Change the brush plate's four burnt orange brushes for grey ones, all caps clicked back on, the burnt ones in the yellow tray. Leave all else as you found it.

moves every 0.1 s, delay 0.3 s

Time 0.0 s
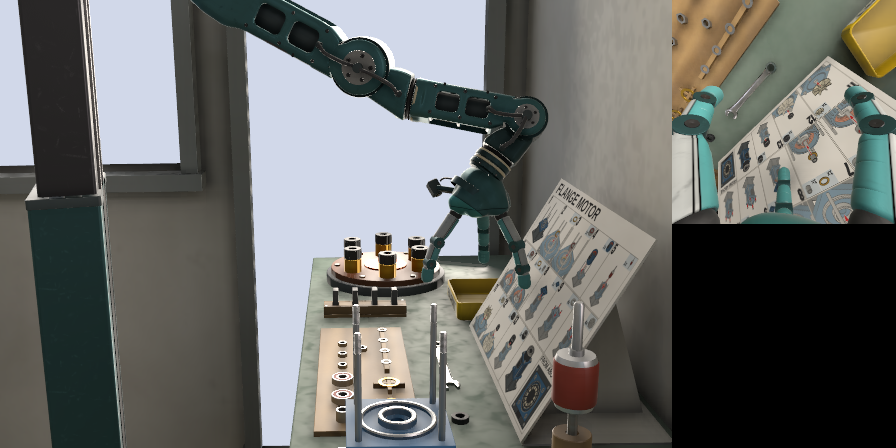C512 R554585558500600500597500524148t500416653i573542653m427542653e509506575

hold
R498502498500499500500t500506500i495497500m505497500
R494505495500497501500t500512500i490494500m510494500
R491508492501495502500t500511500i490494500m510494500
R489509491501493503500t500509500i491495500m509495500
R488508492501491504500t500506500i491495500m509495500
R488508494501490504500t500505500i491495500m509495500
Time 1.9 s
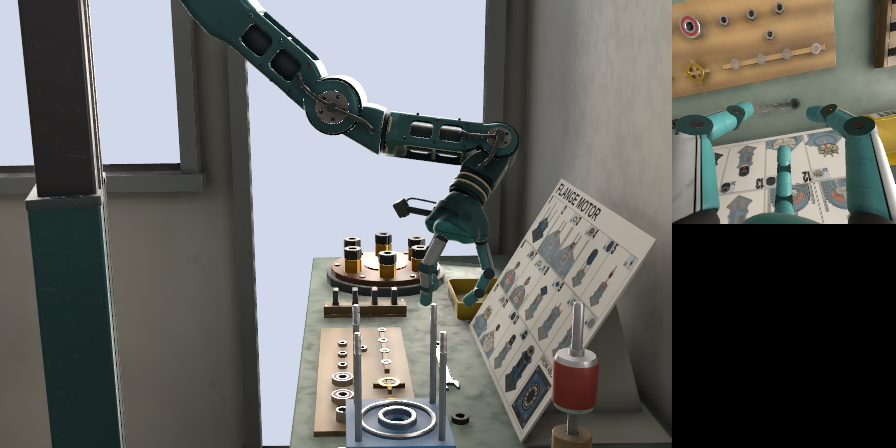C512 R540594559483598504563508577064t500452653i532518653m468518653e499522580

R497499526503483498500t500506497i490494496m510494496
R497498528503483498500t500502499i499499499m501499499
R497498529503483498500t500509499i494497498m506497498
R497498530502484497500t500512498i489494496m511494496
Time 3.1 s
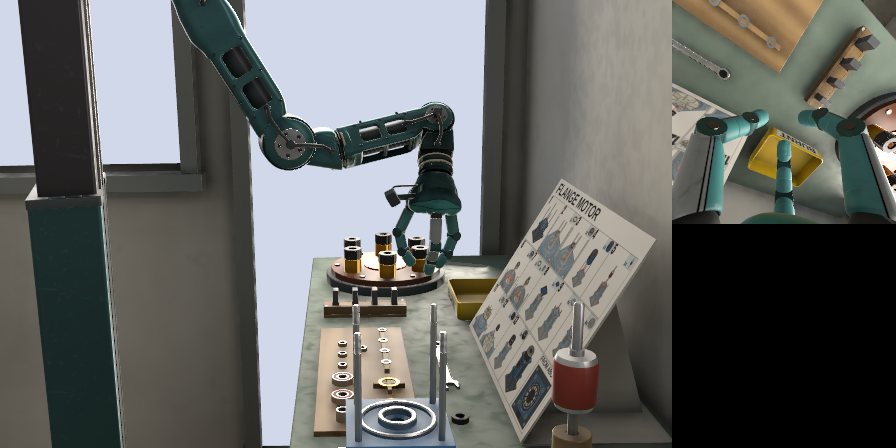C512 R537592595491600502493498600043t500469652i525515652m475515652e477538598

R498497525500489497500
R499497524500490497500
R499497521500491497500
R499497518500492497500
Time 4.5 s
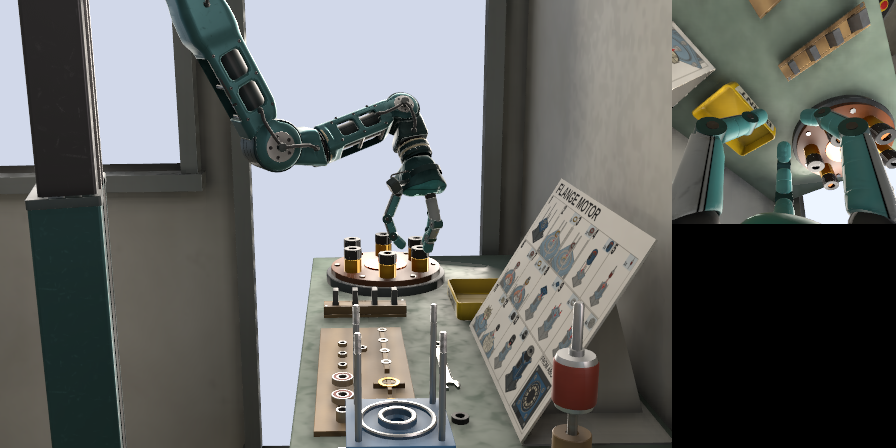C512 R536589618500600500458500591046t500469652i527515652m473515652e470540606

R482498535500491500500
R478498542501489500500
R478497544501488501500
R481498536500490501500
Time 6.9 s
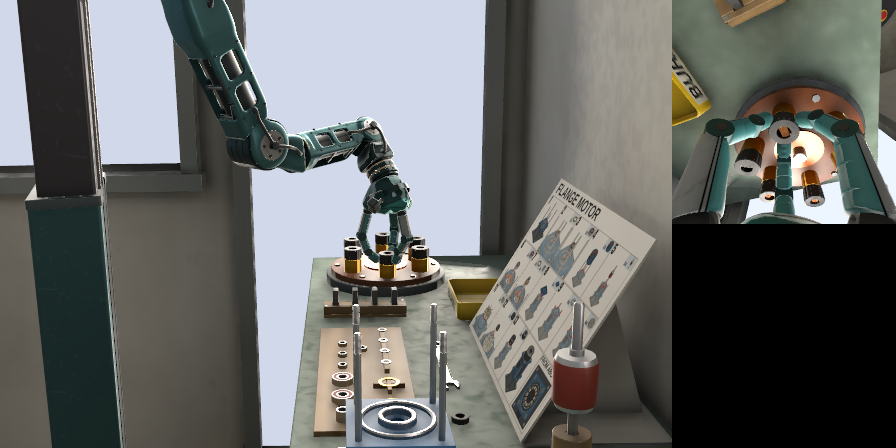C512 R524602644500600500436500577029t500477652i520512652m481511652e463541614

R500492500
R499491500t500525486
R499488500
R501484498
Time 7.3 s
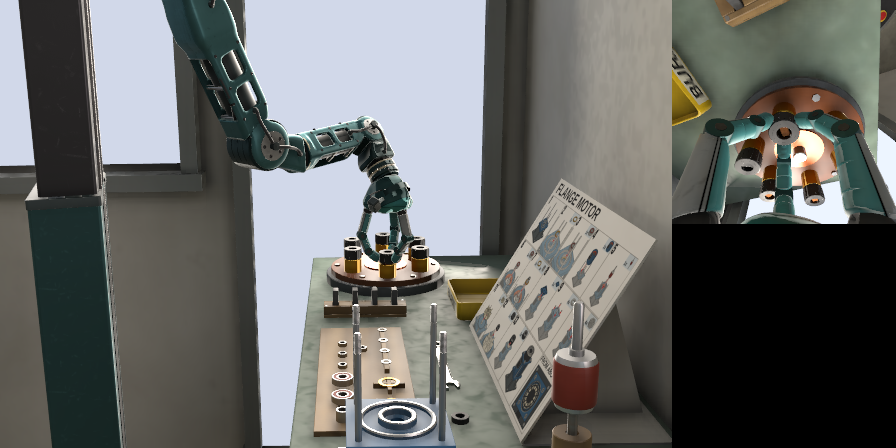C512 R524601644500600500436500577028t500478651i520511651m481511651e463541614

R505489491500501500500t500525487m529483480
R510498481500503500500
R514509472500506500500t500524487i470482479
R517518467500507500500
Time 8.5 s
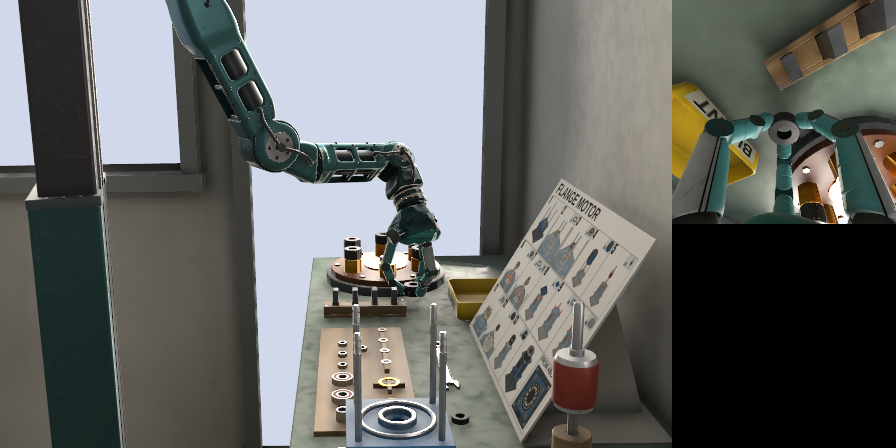C512 R535613622499600500451500587028t500478651i520511651m481511651e469541607

Rt500499500
Rt500499500i501501500m499501500
Rt500498500i501501500m498501500
Rt500495500i504502500m495503500
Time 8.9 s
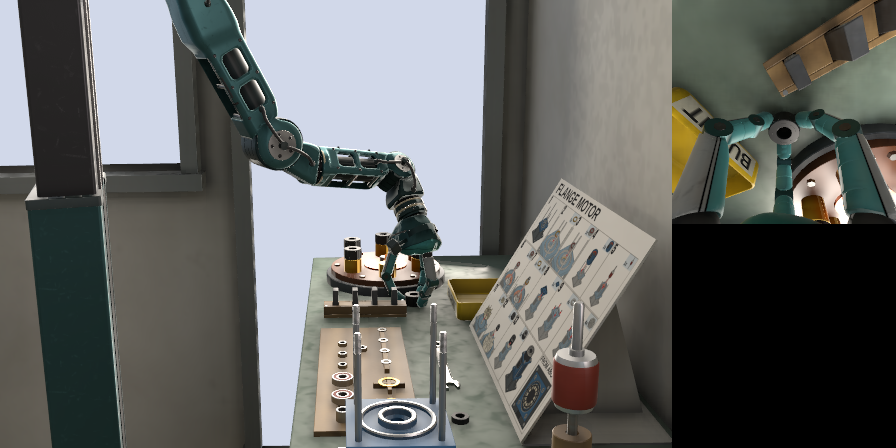C512 R535617622500600500451500587032t500476652i521512652m480512652e470540608

Rt500493500i505503500m494503500
R499496500t500493501i506504501m494503501
R499491500t500494501i506503501m495503501
R500486500t500499501i502501501m498501501
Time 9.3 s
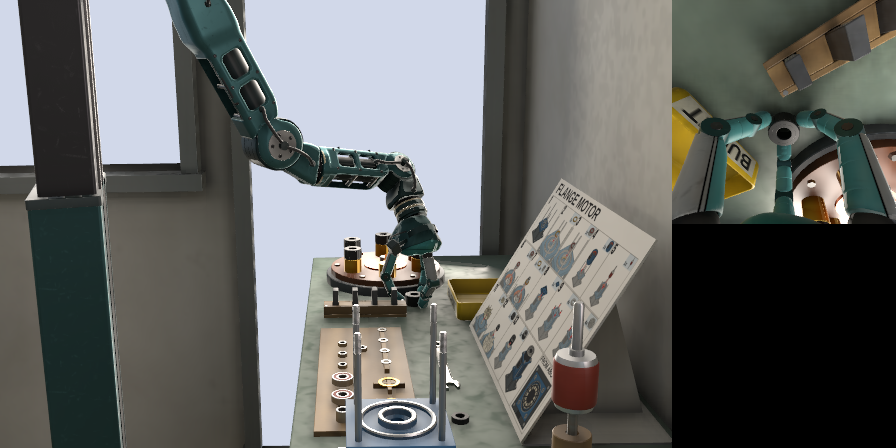C512 R535617622500600500451500587037t500473651i523513652m477513652e470540608

R500482501t500502500i498499500m501499500
R497476507500495500500t500508500i493496500m507496500
R493472515500488500500t500512500i490494500m510494500
R488473524500483500500t500504499i495497498m505497498
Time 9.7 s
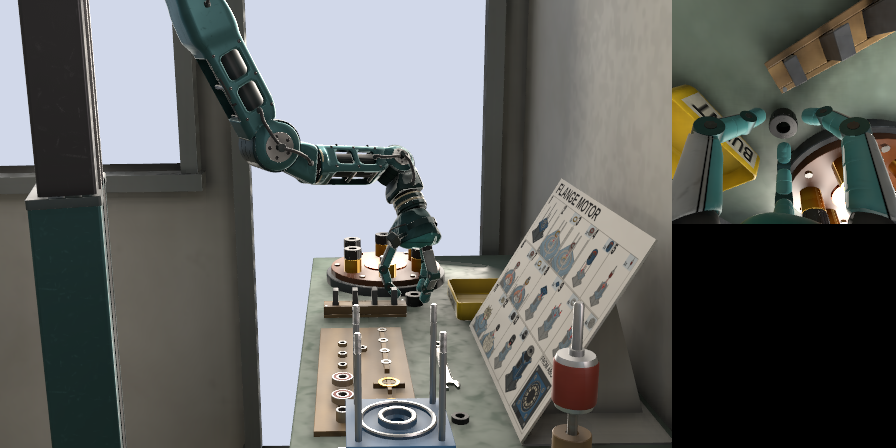C512 R535613622500600500451500587049t500467653i528516653m472516653e469541607

R485476532500481500500t500501500i499499500m501499500
R483481536500481501500t500503500i497498500m503498500
R483486537500481501500t500507498i493496498m507496498
R486494532500482500500t500501500i499500500m501500500
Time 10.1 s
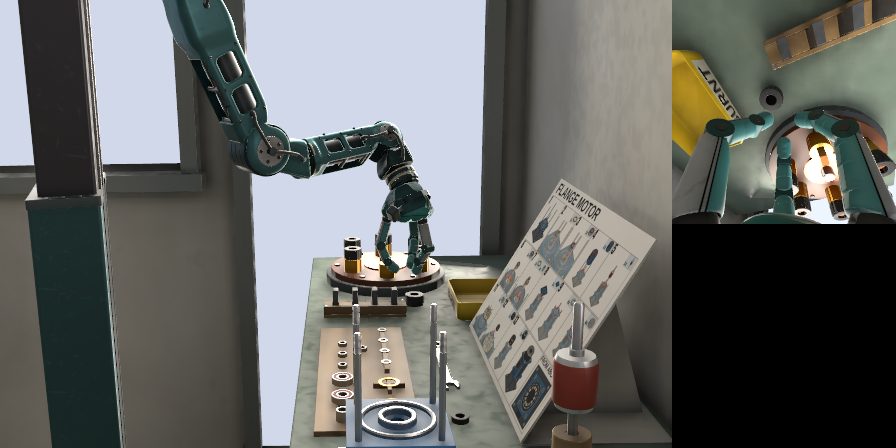C512 R531601630500600500435500576031t500476652i520512652m480512652e465542607

R489501524500484500500t500501500i499499500m501499500
R494509513501491500500t500506498i493496497m507496497
R498514504501497500500t500503501i498499501m502499501
R500513500t500503501i498499501m502499501
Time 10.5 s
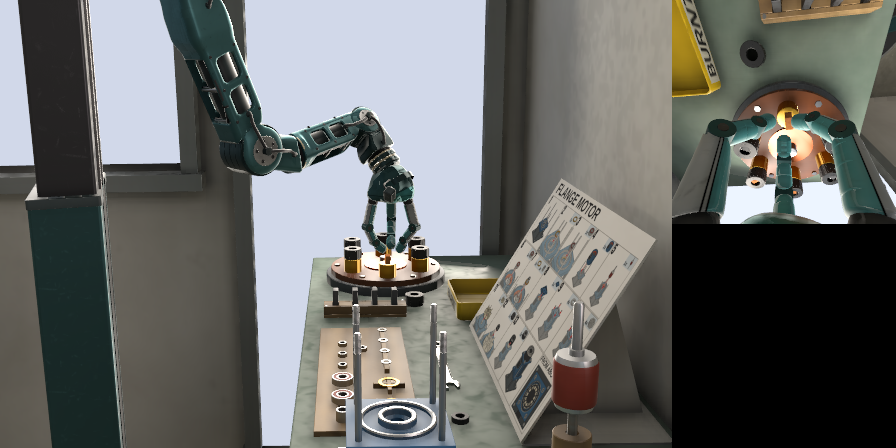C512 R525597644500600499417500556024t500479651i517510651m483510651e461543611

R500509500t500501502i500500502m500500502
R500504500t500504501i497498501m503498501
Rt500505500i496498500m504498500
Rt500504498i495497498m505497498
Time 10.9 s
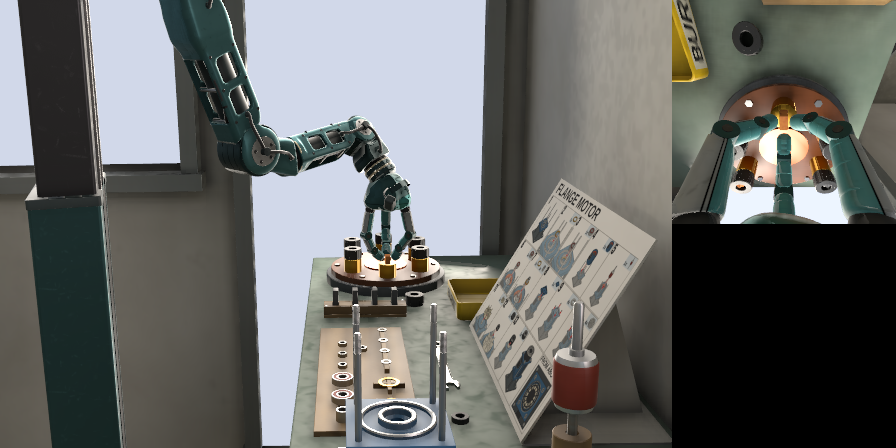C512 R524602646500600500414500551018t500483652i515509652m485509652e460543611

Rt500509495i490494494m510494494
Rt500510495i487492492m512493493
R500494500t500511494i486492491m511494493
R500487500t500512494i485491491m510494494
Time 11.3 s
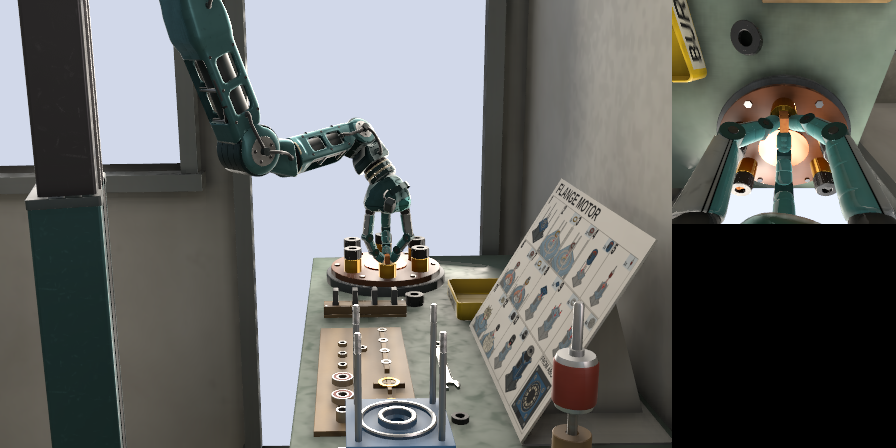C512 R524602646500600500414500551010t500487652i512507652m490506651e460543611

R500480500t500509495i488493493m507496496
R501477499
R509482490
R519490479t500510496i488492493
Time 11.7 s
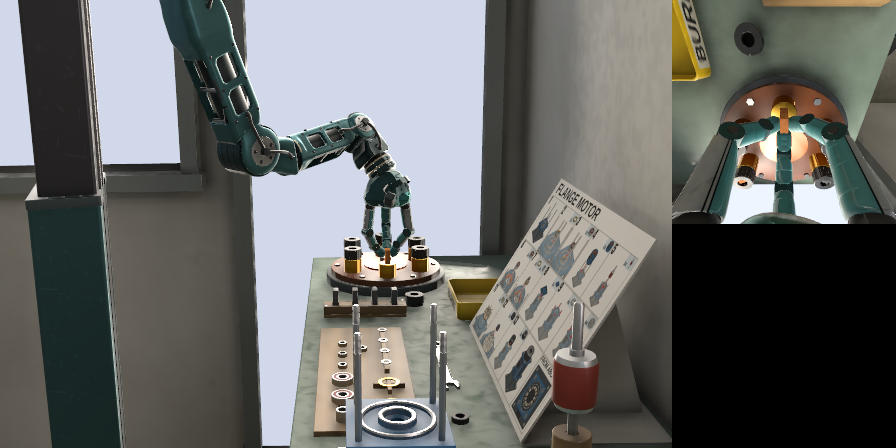C512 R524599646500600500414500551005t500488651i511506651m493504649e459543611

R528497469
R534502464
R536505461
R536506460
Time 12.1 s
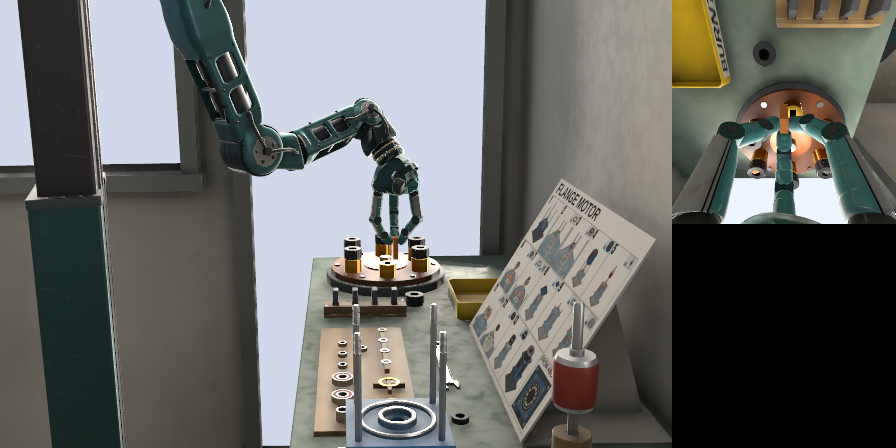C512 R529592640500600500414500551006t500488652i511506651m493504650e461543610

R536507460
R535507461t500510494i487491492m508495495
R534507462
R532507464t500510495i488492493
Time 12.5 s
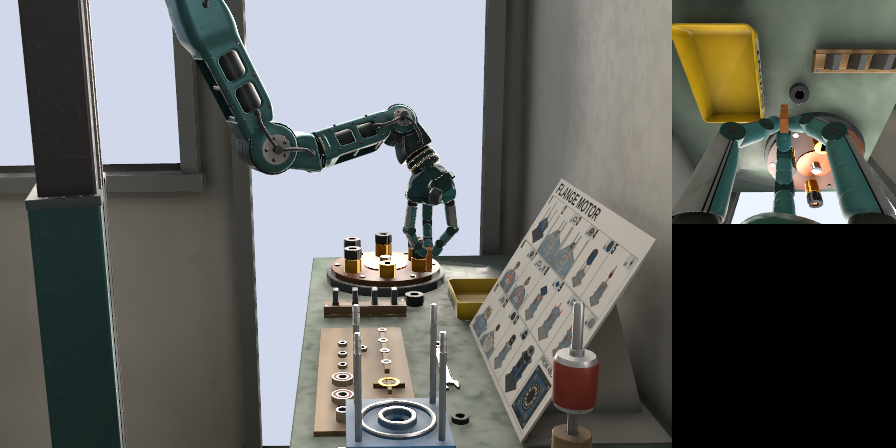C512 R544594623499600500414499551006t500488652i511506651m493504650e468541606

R526506472i487491492m509495495
R516504482t500512494i485490491m510494494
R508501492i485490491
R502500498t500510495i488491493m508496495
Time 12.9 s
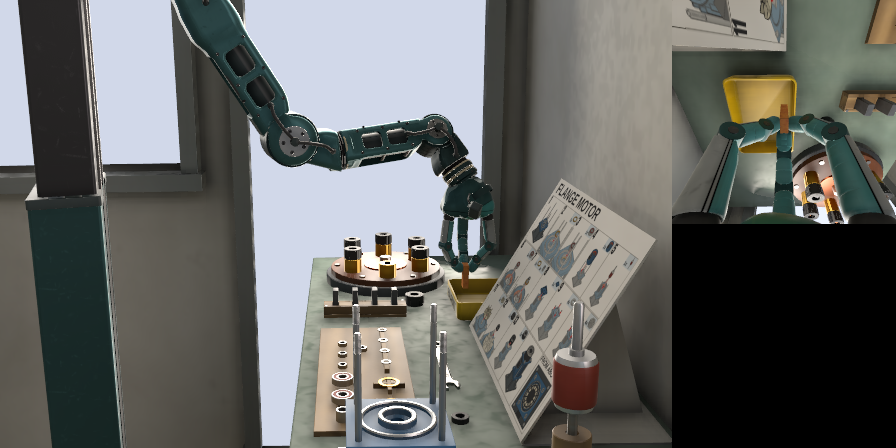C512 R558598607499600500414499551005t500488652i511506651m493504650e478537601

Rt500507497i491493495m504498498
Ri492493495
R500500500i492493495
R500506497t500507497i493493496
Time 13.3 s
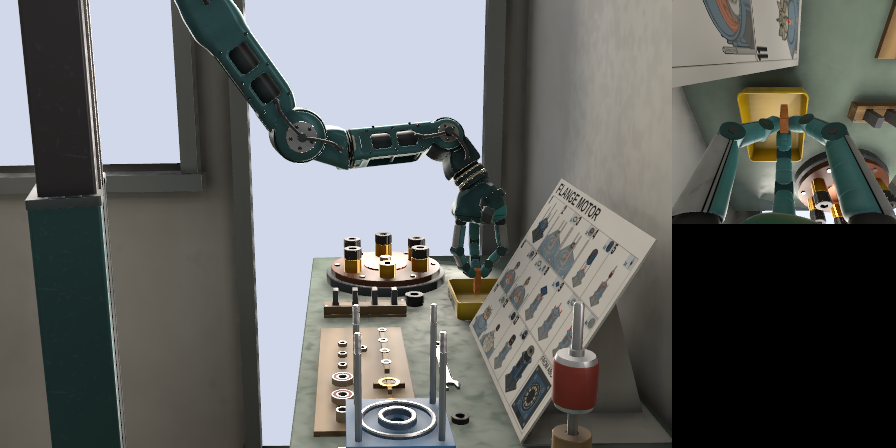C512 R561598604500600500414500551005t500488652i511506652m493504650e482535600

R501513494i493494496m503498498
R501517495t500506497i493494496
R500517498i494494496m502499498
R499515500i494494496m502499499
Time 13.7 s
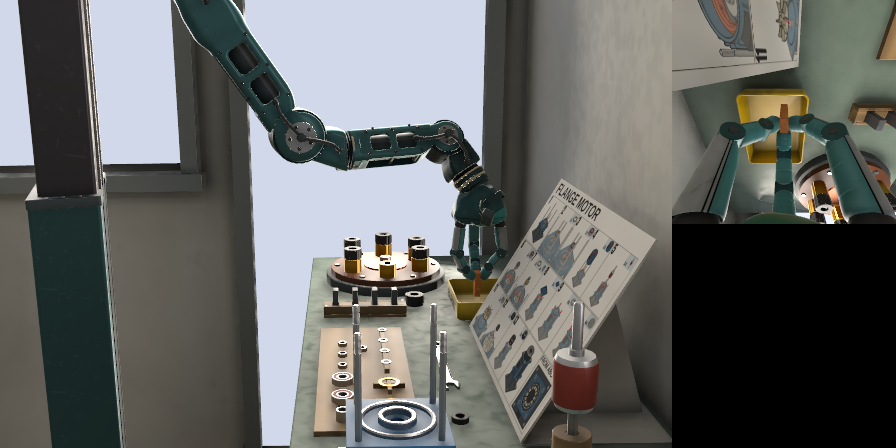C512 R561600603500600500414500551006t500488652i511506652m493504650e482536600

R500512500t500504498i495495497
R500508500500499500500t500502499i498498499m501499500
R500504500t500499500i501500500m500500499
R500502500t500499500m499501500
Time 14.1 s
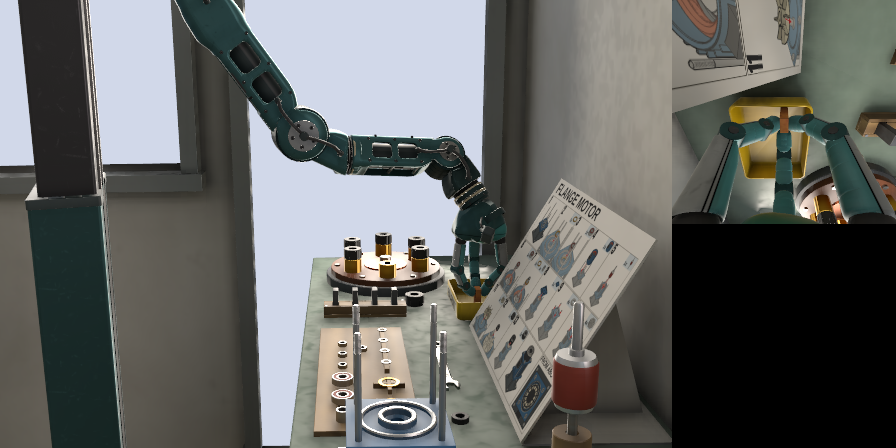C512 R561607602500600500414500551007t500488652i511507652m492505650e483535599

Rt500498500i501501500m498501500
Rt500498500i502501500m497501501
Rt500495500i505503500m495503501
Rt500492500i507504500m491505501
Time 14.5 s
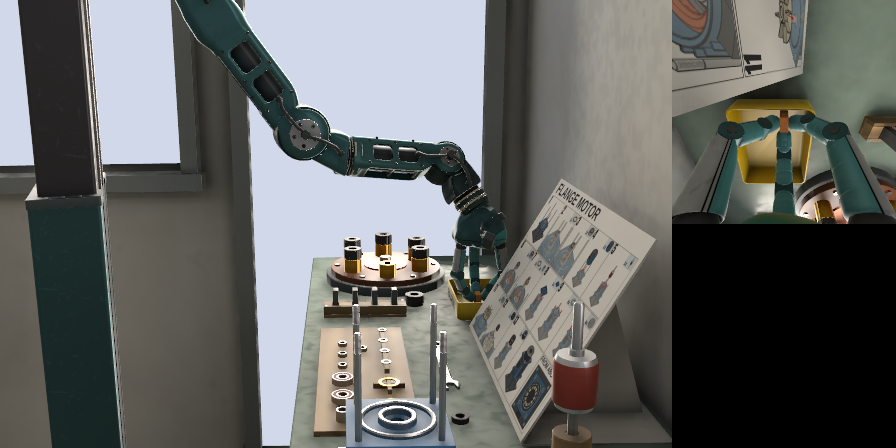C512 R562609602500600500414500550009t500486652i513507652m492505650e484534599

R500497500m492505501
R500492500m494504501
R500488500m496502501
R499486500t500502500i499499500m500500501
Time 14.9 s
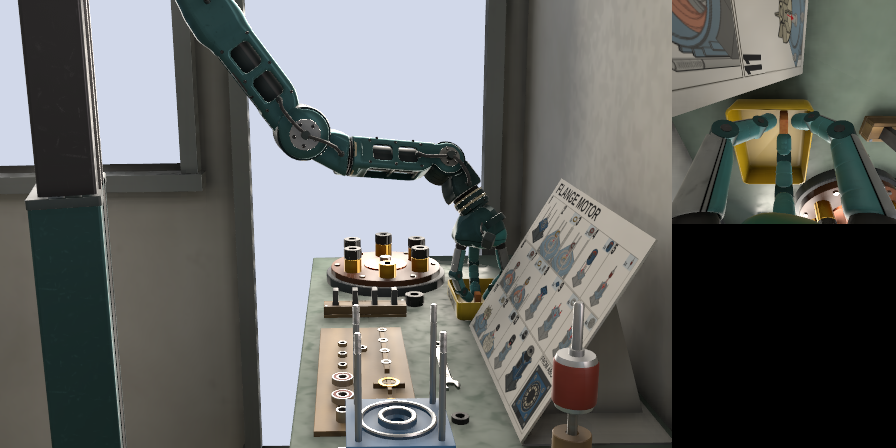C512 R561609602500600500414500550022t500479652i518510652m485509651e484534599

R488486501t500502499i498499499m501499500
R475488503t500507498i492495497m508496497
R461493505t500502500i498499500m501499500
R452496506t500504499i495497498m505497498
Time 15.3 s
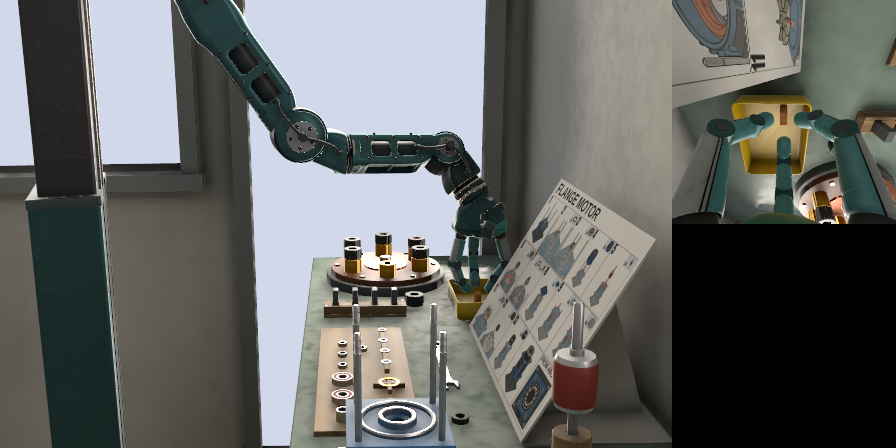C512 R561603602500600500414500550028t500478652i519511652m481511652e482535599

R448499506t500498501i502501502m497501502
R448500506
R448501506t500498501
R448502506
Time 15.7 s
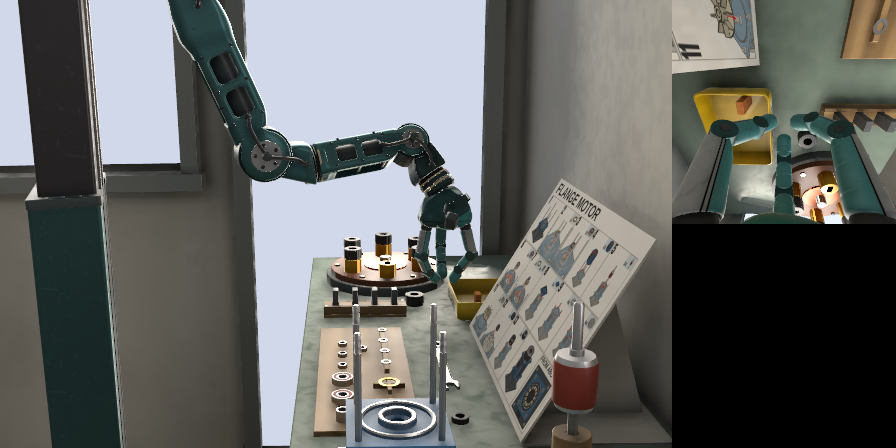C512 R544600604500600500414500550018t500482651i515508651m485508651e467543598

R449503506
R452503506
R462502505
R475502503
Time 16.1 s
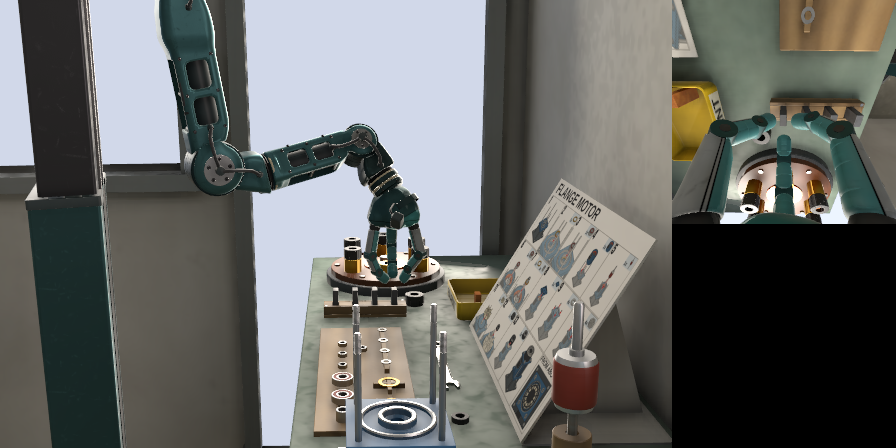C512 R521601607500600500414500550023t500480652i517510653m483510652e446548594

R488501501
hold
R500501500
hold
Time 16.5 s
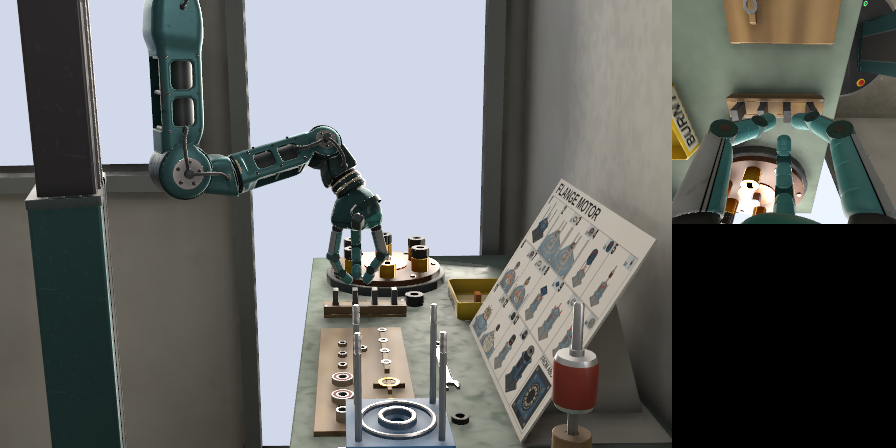C512 R507602609500600500414500550023t500480652i517510653m483510652e433548589

hold
R500504501
R499509503
R499512502
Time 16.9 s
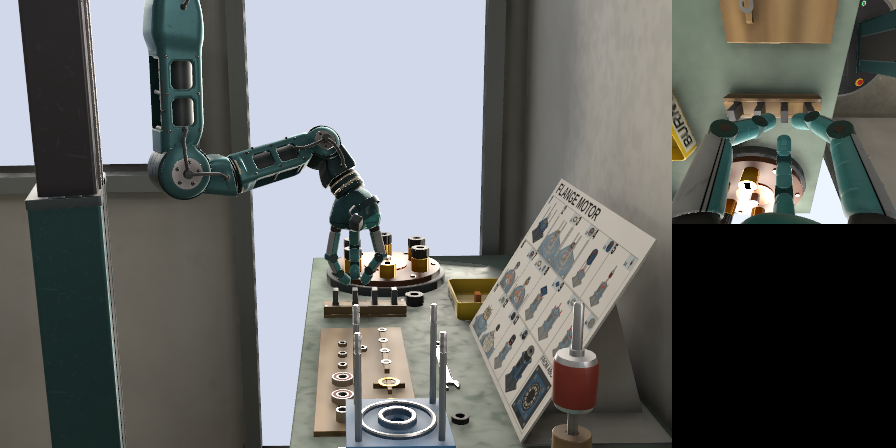C512 R506602609500600500414500550023t500480652i517510653m483510652e432548588

R500512501t500501500i498499500m501499500
R500510500500501500500t500505500i495497500m504497500
R500507500
R500504500t500505500i496497500m505497500
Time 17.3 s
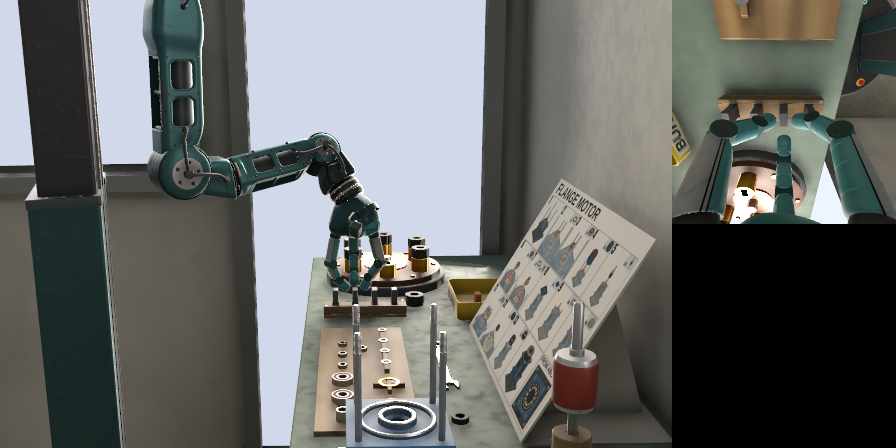C512 R506606610500600500414500550023t500480652i517510653m483510652e432548588

Rt500501500i498499499m502499499
Rt500506497i491495495m509495495
Rt500512494i484491490m515491491
Rt500516491i481489487m518490488
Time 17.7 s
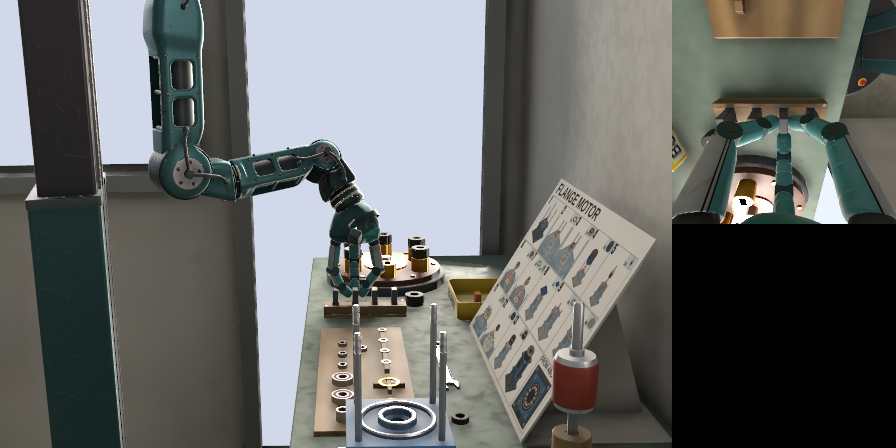C512 R506608610500600500414500551013t500485652i512507653m487507653e433548588

R500495500t500513493i483490490m513493492
R500489500t500509495i488493493m507496495
R500485501m507496496
R500483501
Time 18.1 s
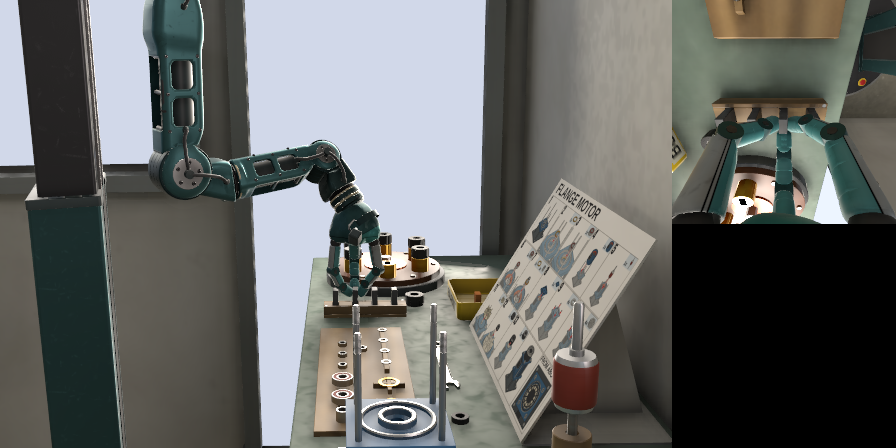C512 R506608610500600500414500551006t500487651i510506651m493504650e433548588

R505482509
R510482520
R515484531
R519486540
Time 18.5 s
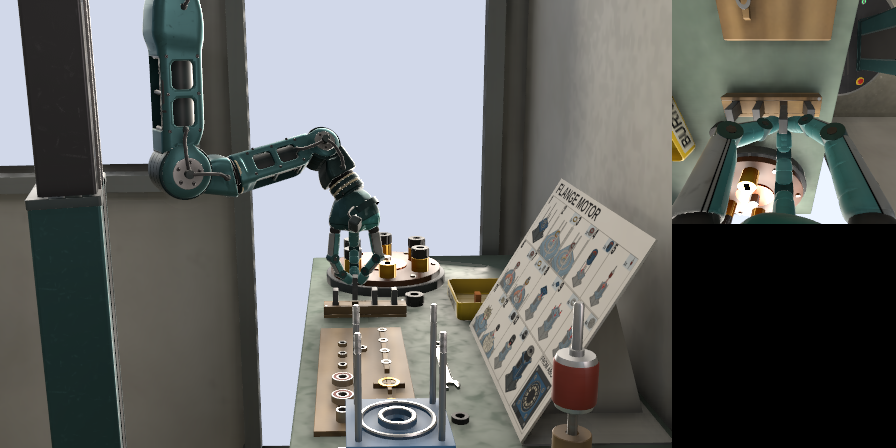C512 R506602610500600500414500551006t500487651i510506651m492505650e433548588

R521488544
R521491545t500510495i489492493m508495495
R520494544i489492493
R519495541t500511495i488491492m508494495
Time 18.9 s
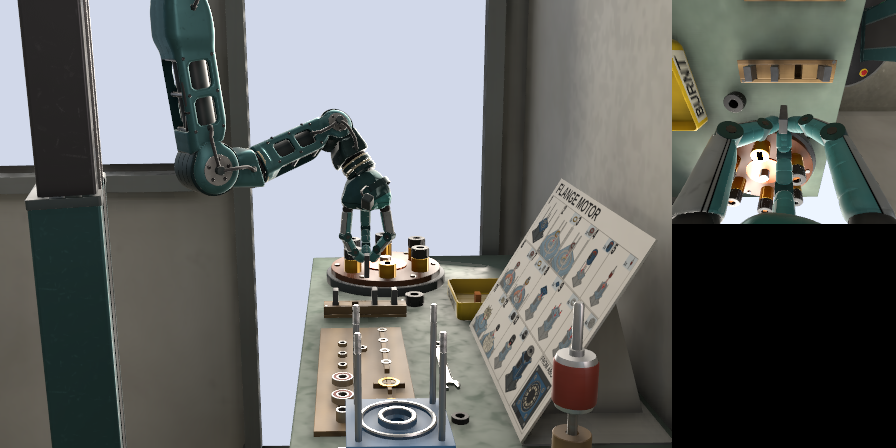C512 R513595625500600500414500551006t500487651i510506651m492505650e443548595

R514498531t500512494i486490491m510493494
R509502520t500514493i484489489m512492492
R505503509t500513493i485489490m511492493
R501501503t500510495i489491493m507495496
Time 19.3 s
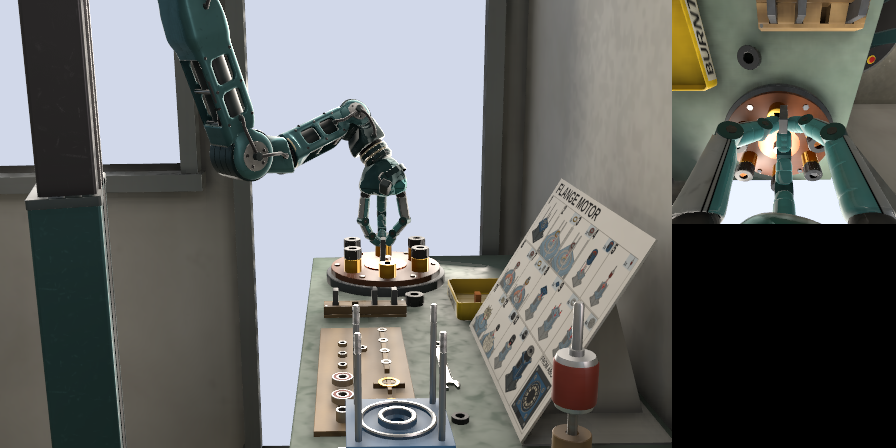C512 R522592643500600500414500551006t500487651i510506651m492505650e457545608

Ri489491493m507495496
Ri489491493m507495495
Ri489491493m507495495
R501503499i489491493m507495495
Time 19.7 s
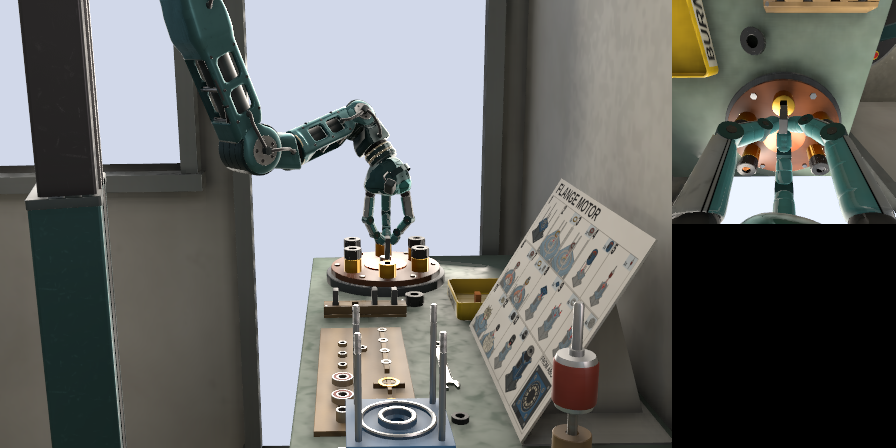C512 R524593647500600500414500551006t500487651i510506651m492504650e460543612

R500506497i489491493m507495496
R500508497i489491493m507495496
R500508498i490490493m507495496
R500510499i490490493m507494495
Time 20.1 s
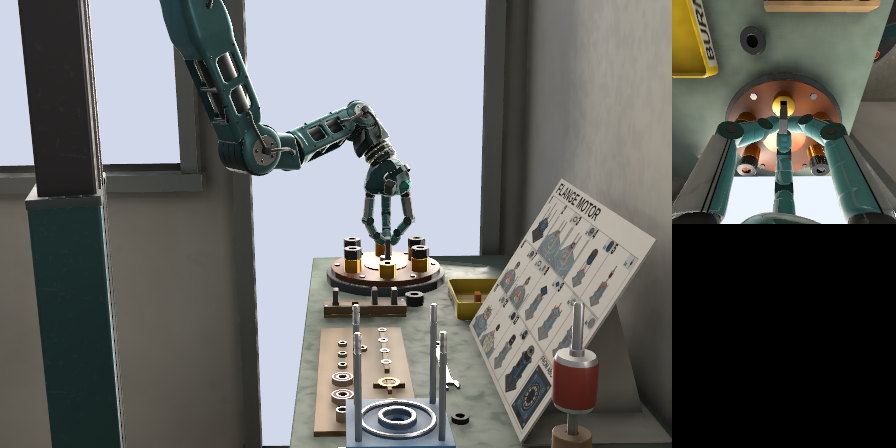C512 R524594646500600500414500551006t500487651i510506651m492505650e460543611

R500513500i490490493m507494495
R500514500i490490493m507494495
R500512500i490490493m507494496
R499508500i490490493m507494496
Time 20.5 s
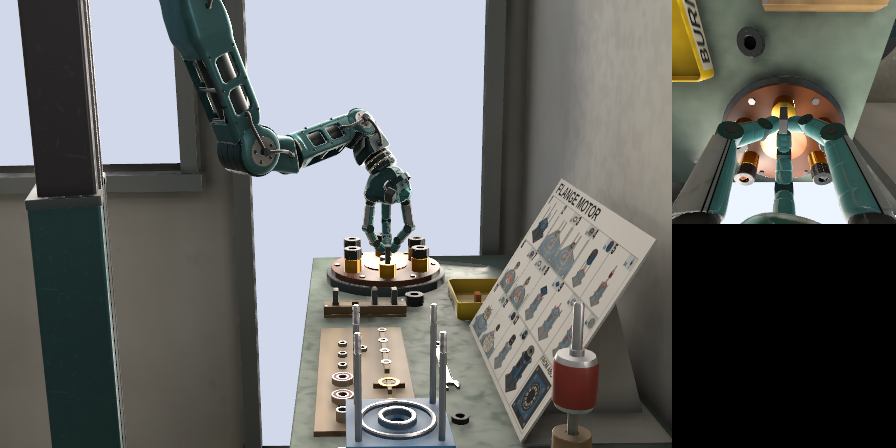C512 R524598646500600500414500551006t500487651i510506651m492505650e460543611

Ri490490493m507494496
Ri490490493m507494495
Ri490490493m507494495
Rt500509496i491491494m506495496
